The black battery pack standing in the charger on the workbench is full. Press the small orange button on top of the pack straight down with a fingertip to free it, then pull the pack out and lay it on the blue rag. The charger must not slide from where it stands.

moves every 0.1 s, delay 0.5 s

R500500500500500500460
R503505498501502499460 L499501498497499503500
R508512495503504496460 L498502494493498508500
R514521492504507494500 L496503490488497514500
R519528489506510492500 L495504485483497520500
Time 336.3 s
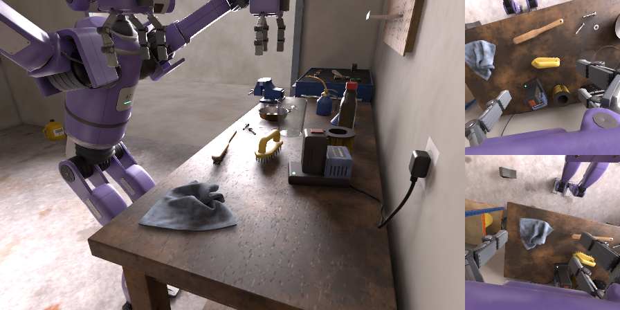C525 R443518419500600500538500592128e370473380 L525520476500600500538500592128e505473557

R522532487507511491460 L495504484480495523500
R523533486507511490460 L496502484480492525500e507524516
R522533487506511490460 L497499484481491526500e506523514
R523532489506512490460 L497497485482490526500
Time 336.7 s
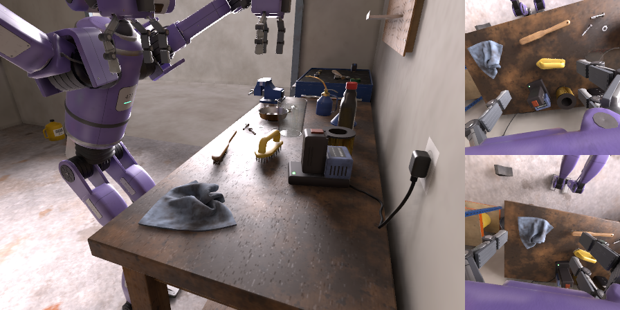C525 R447524417505600504544494590121e371479376 L523520473489599490535514593128e506476559

R525531491507512490460 L499496486483489526500
R527530493507511490460 L502495487484488526500
R529529496506511490460 L505494488485487526500
R531527499506511491460 L506493489486487527500
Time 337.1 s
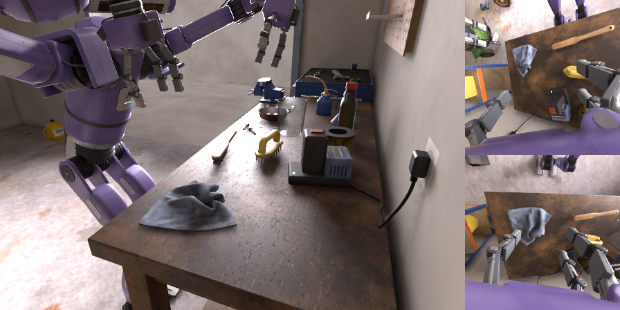C525 R456538412521597513557478579083e373503365 L522521466458581459514550586128e509487565

R532525502506510491460 L508494490488486528500e500522514
R534523504505510491473 L510494491489486528500
R535521506505510491500 L512495492490486527500
R535520507505510491500 L514496493491485528500
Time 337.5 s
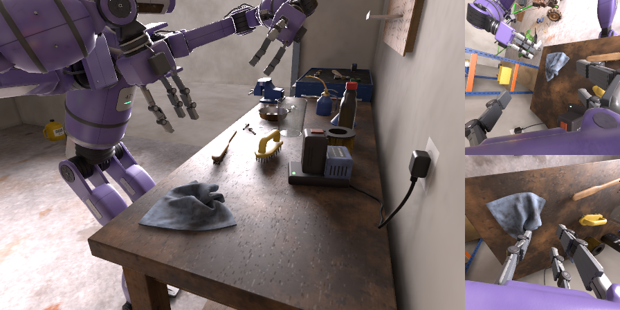C525 R469552409537591518565461565043e373521363 L522519460443548434476567570128e511499571

R536519509505509492500 L516496494492485528500
R536518511505509492500 L517497495493486528500
R536516512505509492500 L518498496495487529500e496516511
R536515513505508493500 L519499497496487529500e496513510
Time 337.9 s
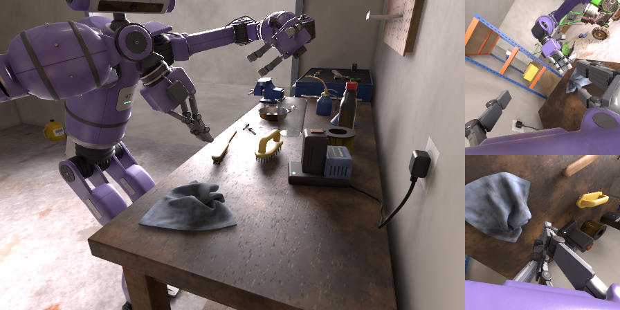C525 R483562411551584519568447550000e378526362 L527516456447511416436559549128e511508577

R536515514505508493500 L520499497497486529500
R536515514504508493500 L521500498497486530500
R536514514504508493500 L520501499498487530500
R536515513505508493500 L520503499499489530500
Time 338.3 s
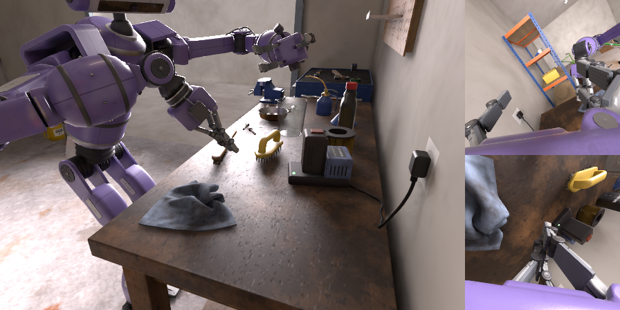C525 R499571416563576518568436536000e390542363 L534515454468482407408528526128e509517583

R536515513505508493500 L520506500500489530500e496518505
R536515513504509493500 L520511500500489530500e495526505
R529512510503507495500 L515512500501491525500e495535502
R518508506502504497500 L509511501501495518500e496529500
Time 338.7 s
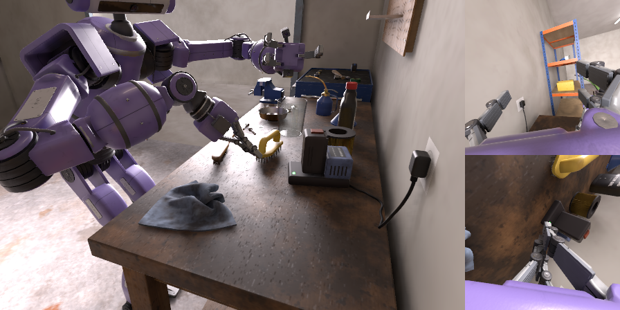C525 R515577423572568515565427523000e403558368 L544515453499471404402484506128e507524587

R510504502501503497500 L505508500500497513500e499508500
R508503502 L505508500500497512500e502483501
R508504503501502499500 L507509500501497512500
R507503502501502499500 L509512501502496516500
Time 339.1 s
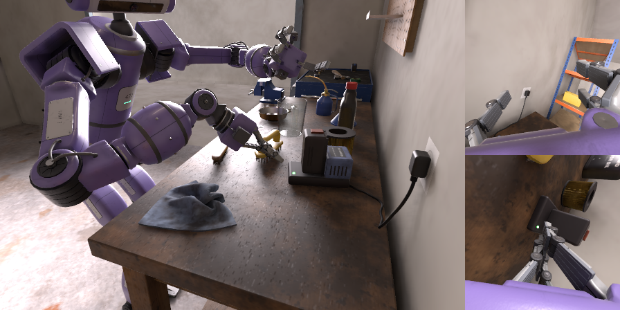C525 R530584429579561511560420510000e414572378 L552519453526477406418443491128e505535589

L512521502503494525500e503453497
L513525503503493530500e502447495
L511526503504494532500e502452491
Re500500500 L509526502504496532500e500457489
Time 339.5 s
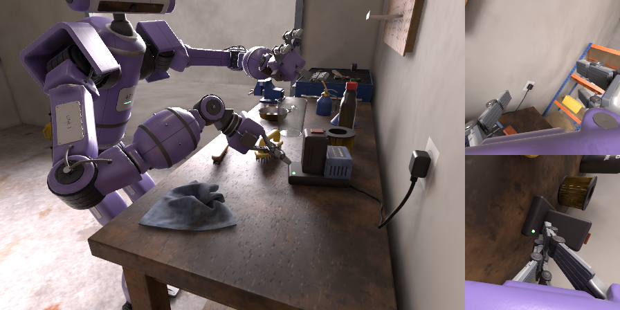C525 R534585431581558510558419507000e417575381 L554522453534483408431428488128e505532590

L507525502504497532500e499459488
L505524502505498533500e499462485
L502522502505499533500e498464485
L500519502504500532500
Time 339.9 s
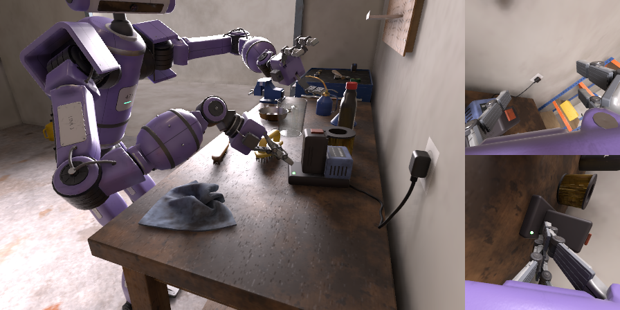C525 R535586431581558509557418506000e417576382 L559533453545503411468407481128e506512587

L499517501504501531500
R500500500 L497518501504503532500e505498488
L495516501504504532500e507510492
L494517501503505531500e510523493
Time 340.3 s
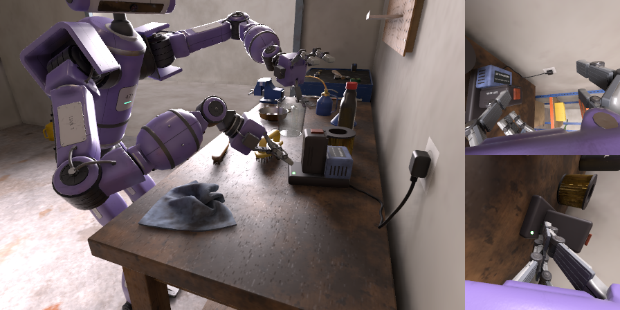C525 R535586431581558509557418506000e417576382 L561543454539529413517405476128e506497582

L492515501501506531500e512530491
L493514502500507527500e511530491
Re500499499 L494509501500505520500e508526491
L495505500500503513500e505516494
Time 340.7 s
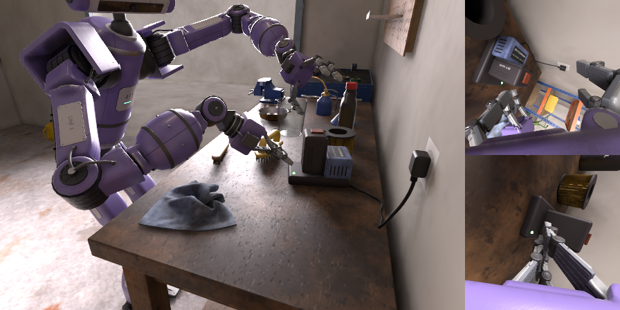C525 R535586431581558509557418506000e417576382 L560550455516547413559425470128e508495577

Le502509498
hold
hold
hold
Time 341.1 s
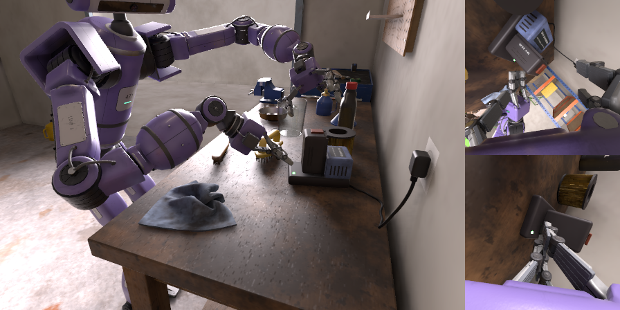C525 R535586431581558509557418506000e417576382 L557556455489549414581454464128e512507573

hold
hold
hold
hold
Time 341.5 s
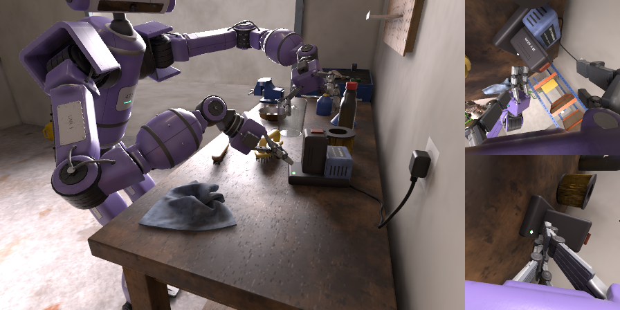C525 R535586431581558509557418506000e417576382 L556557455486548414583458463128e513509573

hold
hold
hold
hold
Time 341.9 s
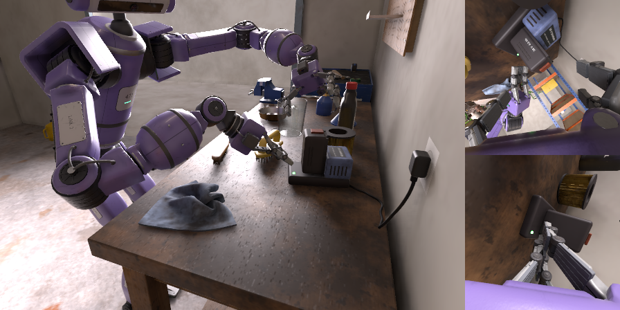C525 R535586431581558509557418506000e417576382 L556557455486548414583458463128e513509573

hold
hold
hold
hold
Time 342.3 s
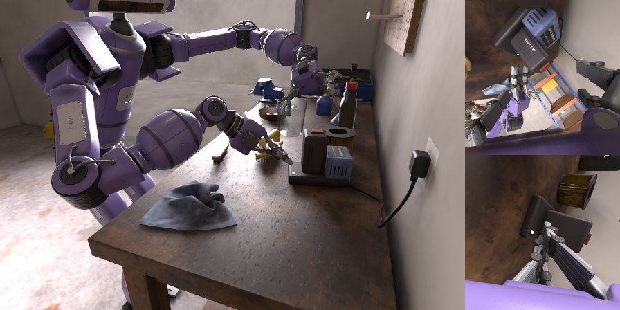C525 R535586431581558509557418506000e417576382 L556557455486548414583458463128e513509573

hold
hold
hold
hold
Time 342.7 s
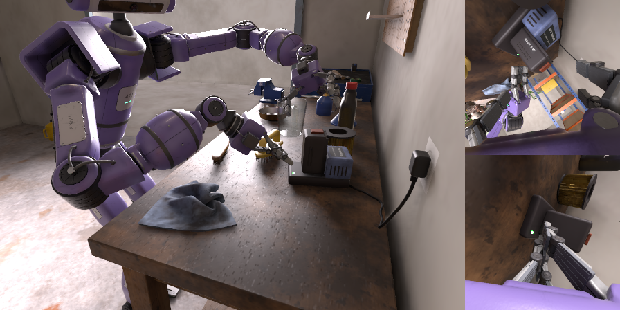C525 R535586431581558509557418506000e417576382 L556557455486548414583458463128e513509573

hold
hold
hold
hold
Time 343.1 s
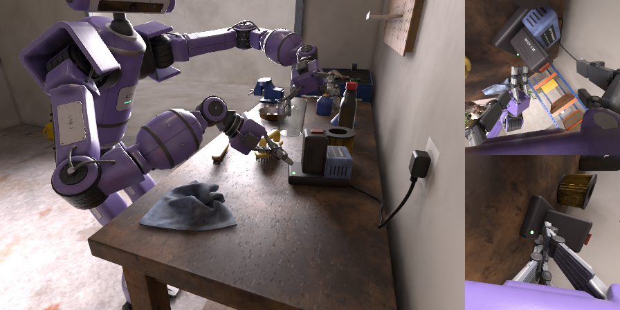C525 R535586431581558509557418506000e417576382 L556557455486548414583458463128e513509573

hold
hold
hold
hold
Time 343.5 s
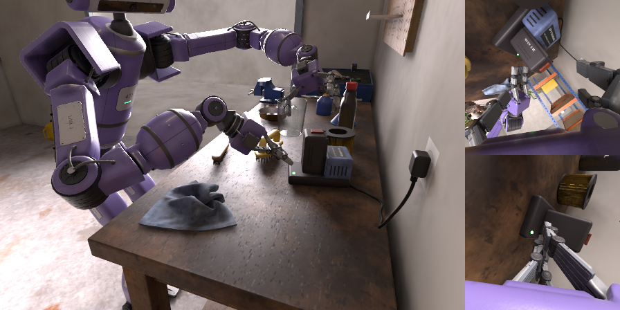C525 R535586431581558509557418506000e417576382 L556557455486548414583458463128e513509573

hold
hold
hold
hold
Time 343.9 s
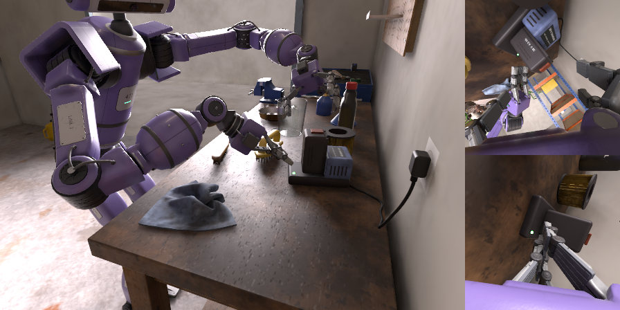C525 R535586431581558509557418506000e417576382 L556557455486548414583458463128e513509573

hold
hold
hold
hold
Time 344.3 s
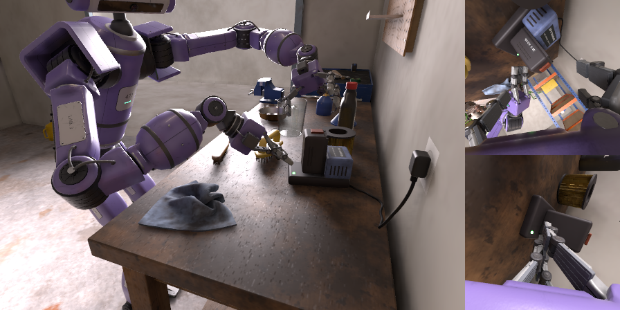C525 R535586431581558509557418506000e417576382 L556557455486548414583458463128e513509573

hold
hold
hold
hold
